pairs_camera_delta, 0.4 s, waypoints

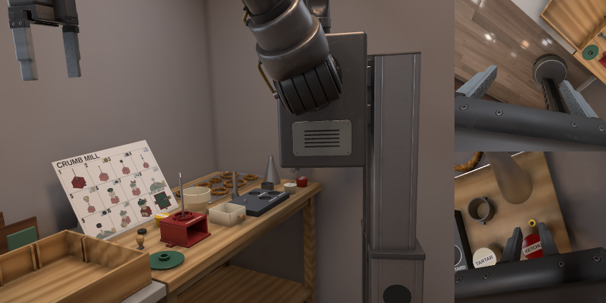R 300 75 1882, -31 83 47, 63 -19 75, 29. L -275 -127 679, 6 98 20, 19 -21 96, 110. Base. Camera 539, -6 -98 -20

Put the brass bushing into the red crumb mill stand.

R: position x=-11 y=+58 z=+25 rotation rx=+0.1 ry=+0.6 rz=+0.1 | L: position x=+0 y=+0 z=+0 | base forward=+0 left=+0 turn_left=+0.0
